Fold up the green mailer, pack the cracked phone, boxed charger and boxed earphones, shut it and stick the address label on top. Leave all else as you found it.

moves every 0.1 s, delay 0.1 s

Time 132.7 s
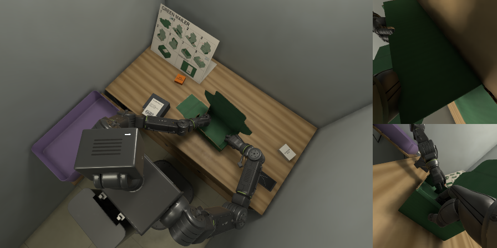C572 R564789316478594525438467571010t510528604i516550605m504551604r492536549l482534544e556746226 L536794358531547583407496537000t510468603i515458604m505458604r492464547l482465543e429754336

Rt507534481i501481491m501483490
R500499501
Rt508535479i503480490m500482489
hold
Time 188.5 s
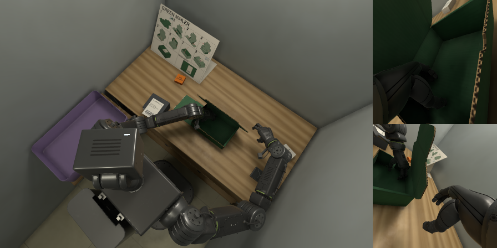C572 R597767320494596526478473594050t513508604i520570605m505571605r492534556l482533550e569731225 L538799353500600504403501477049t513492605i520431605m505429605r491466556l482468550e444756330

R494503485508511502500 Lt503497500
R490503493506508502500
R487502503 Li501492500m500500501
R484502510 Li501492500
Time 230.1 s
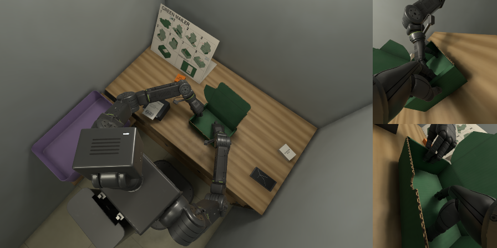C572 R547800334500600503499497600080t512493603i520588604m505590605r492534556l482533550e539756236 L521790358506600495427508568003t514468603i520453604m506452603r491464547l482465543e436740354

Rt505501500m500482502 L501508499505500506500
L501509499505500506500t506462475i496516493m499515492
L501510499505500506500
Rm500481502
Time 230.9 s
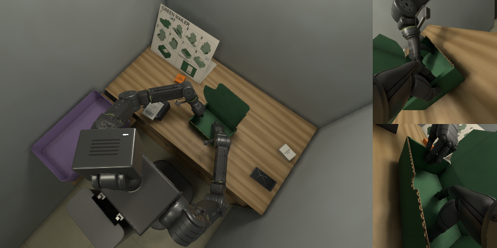C572 R547800334500600503499497600080t512493602i520588604m505590605r492534556l482533550e539756236 L522790358498600503428496569003t513469603i518454604m504453603r491464547l482465543e438739355

Rm500480501
Rm500480502
hold
Rm500479502
hold
Rt504501500
Rm501479502
Rm501478502
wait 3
Rm500477502
L500509501499499501500t502479491i499510496m500508497
L499508503498499499500t501500500i500501500m500501500
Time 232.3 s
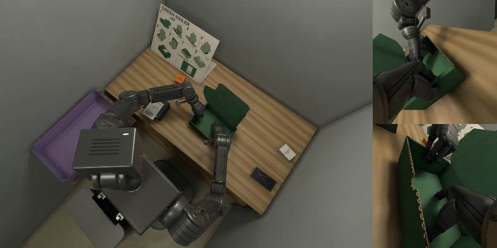C572 R547800334500600502500498600080t512492602i520588604m505590605r492534556l482533550e539756236 L522790358498600503428496569003t513469603i518454604m504453603r491464547l482465543e438739355

L498507504496499498500t500501500i500499500m500499500
Rm500476502 L497504505495499497500t500501500i500498500m500498500
L495492504494499495500t500500499i500500499m500500499
L494475503494499494500i499500500m500500499
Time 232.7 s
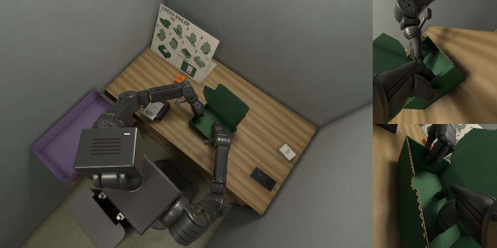C572 R547800334500600502499498600080t513492602i520588604m506589605r492534556l482533550e539756236 L522791358501600498427502568008t513471604i519451605m504450603r491464547l482465543e436739355

L492465504494497493500t499507500i500494500m500494500r500500501l500500501
L490464508495493493500t499513501i500487499m500486500r500502505l501502502
Rm499476502 L486471513495487494500t499518501i501480498m501478500r500501503l501501504e470492506
L485480517496483495500t500515501i501483500m501483501r500502505l500501503
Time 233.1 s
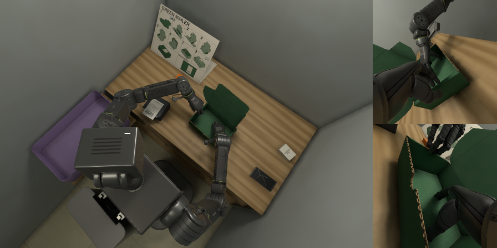C572 R547800334500600503499497600080t513492602i520588604m506589605r492534556l482533550e539756236 L519780360510599492424513564026t513479604i519441605m504440604r492465550l482467544e428737357

L485487520496480495500i501492501m501493501r500501504l500500502
L485490521497479495500m501501501r500501504l500500501
L485491521497479494500r500500502l500500501
L485491521498478494500r500500501l500500501
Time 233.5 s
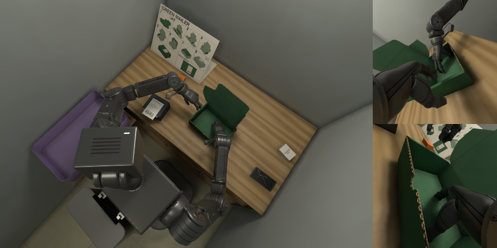C572 R547800334500600503499497600080t513491602i520588604m506589605r492534556l482533550e539756236 L514774367519598491412521544050t513491604i520429605m505429605r492466555l482467547e417736357

L486491522498478495500l500500501
L487490523498479495500l501500501
L494490527498481495500l501500501
L504491534498483495500l500500501
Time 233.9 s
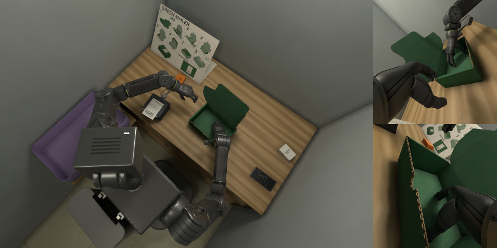C572 R547800334500600503499497600080t513491602i520588604m506589605r492534556l482533550e539756236 L509771375527596494406527520050t513492604i520429606m506429605r492466555l482467548e409734355

L516493541499485496500l500500501
L527494545500488496500l500500501
L531497540500491497500
Rm499476502 L529501529
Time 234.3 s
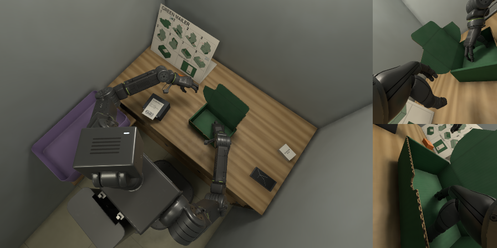C572 R547800334500600503499497600080t513492602i520588604m506589605r492534556l482533550e539756236 L515768389533595497406533503050t513492604i520429606m506429605r492466555l482467549e417735357

L523503514
L518502499
L515501489
L514499485
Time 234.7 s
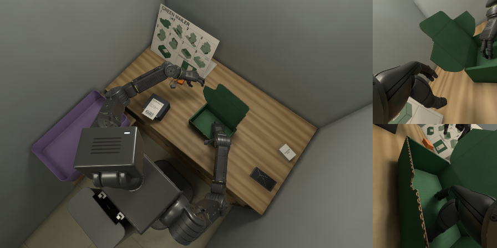C572 R547800334500600503499497600080t513491602i520588604m505589605r492534556l482533550e539756236 L522769394533594498406533500050t513492604i520429606m506429605r492466555l482467550e424736357

L509499483
L500498482500499498500
L490498479500498497500
L482497474500498495500
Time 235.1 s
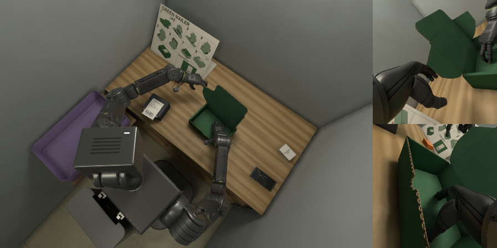C572 R547800334500600503499497600080t513491602i520588604m505589605r492534556l482533550e539756236 L524768388534594499406534500050t513492604i520430606m506429605r492466555l482467550e421737356

L481498469501497493500
L484499464501496491500
L493501461501494490500
L502502460500492488500i501500499
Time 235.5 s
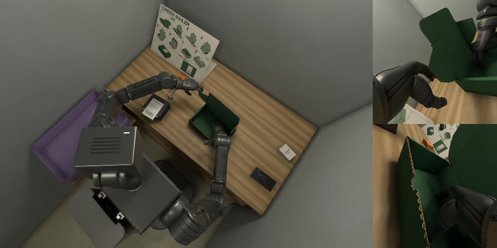C572 R547800334500600503499497600080t513491602i520588604m505589605r492534556l482533550e539756236 L518768378542591502410543496050t513492604i520429606m506429605r492466555l482467550e409739350

L514501463501490486500
L524500468502489485500
L532499475502489486500
Rm499478502 L539501484502489487500
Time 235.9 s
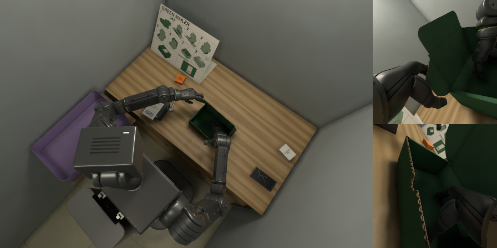C572 R547800334500600503499497600080t513491602i520588604m505586605r492534556l482533550e539756236 L523767367556582509419557486050t513492604i518429605m506429605r492466555l482467550e411751337

L542503494503489490500i503501501
Rm501485502 L545507502503490494500
Rm503493503 L543512507502492498500r501500503
Rm503495503 L535511513501494500500r500500502
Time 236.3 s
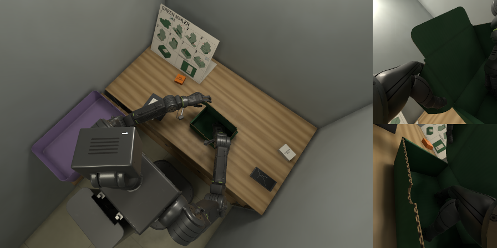C572 R547800334501600504500496600078t515492603i520588604m502576605r492534556l482533550e539756236 L536767366564575518429566478050t513492604i521429605m506429605r492466555l482467550e425758327

Rm503498503 L529517513
Rm505500503 L529522513501497503500i499500500
Rm506503503 L524523509502498503500t499499500
Rt501501500m507504503 L514523502502500503500i499500500
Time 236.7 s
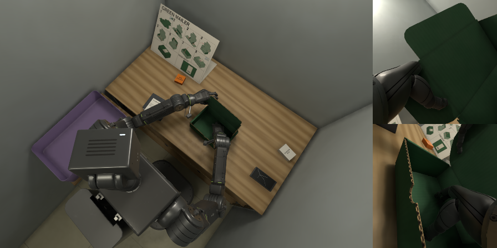C572 R547800333502600503501497600076t515494603i520588604m501577606r492534556l482533550e539756236 L542766371565574519431567474054t515497604i521430605m506429605r491466556l482467550e432757330

Rm508506502 L500519492503502503500t497492501i499503500m500502500r500500499
R505504503500500501500m509508502 L506504503500500501500t498485500i499506500m500505499r500500497l500500498
Rm507510502 Lt499480498i499509499m499508498
Rt499500500m508512501 Ll501500498
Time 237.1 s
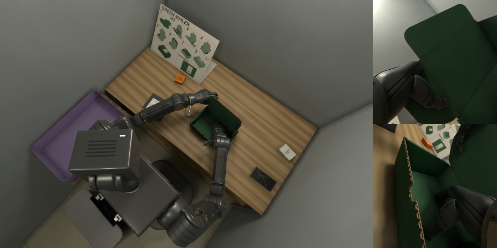C572 R548800333502600505502495600077t517494603i520588604m506580607r492534556l482533550e539756235 L542766371564575516430566474048t515493605i520433605m506433605r491466555l482467549e431757331

Rm505510499 Lt499480497i500506499m500506499r500500497l501499498
Rt497500500m504509498 Lt498480497i500505500m500506500
Lt497486498i500502500m500502500l500500498
Rt498500500m500502499 Lt496490499i500498501m500499501r500500497l500500498
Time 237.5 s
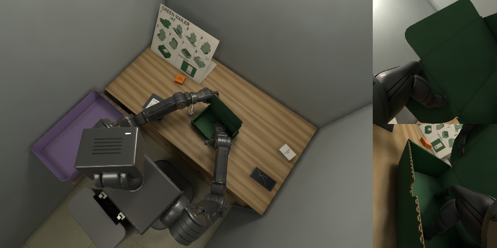C572 R548800334501600503501497600080t516494603i520588604m511592606r492534556l482533550e539756236 L544766372564575517430566473036t516489604i519440605m505441604r491465553l482466547e432757330

Rt498500500m497497499 Lt495493499i501496500m500496501
Rm496496499 Lt495495499i501496500l500499498
Lr500500498l500500499
Rt497500500m497498500 Lt494495500m500498501l500500501
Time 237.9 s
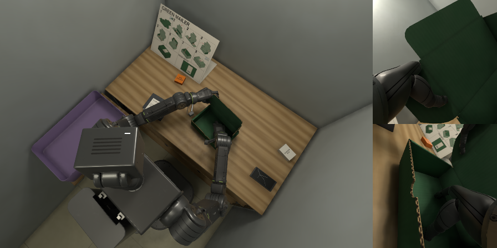C572 R548800334501600503501497600080t516494602i520588604m508589605r492534556l482533550e539756236 L544766372564575517430566474041t516491604i520436605m505438604r491465552l482466545e432757330

Rm498500500 Lt495496500r500501499
Lr500501500l501501502
Rt497500500 Lt495496500i500499501m500499500r500501501l501501502
Rt496500500
Lt496497500r501501502l500500502
Lm500499500
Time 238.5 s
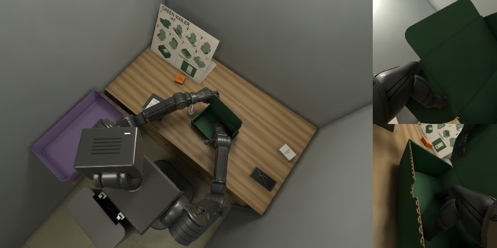C572 R548800334501600502501498600080t515494602i520588604m505589605r492534556l482533550e539756236 L544766372564575517430566474044t517492605i520434606m505435605r491465553l482467548e432757330

R501503498
hold
Rt496501500 Lr500501501
Rt495501500 Ll500500501
hold
hold
hold
Rt495500500
hold
Rt494500500
hold
hold
hold
hold
Rt494501500
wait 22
Rt496500500
hold
hold
hold
hold
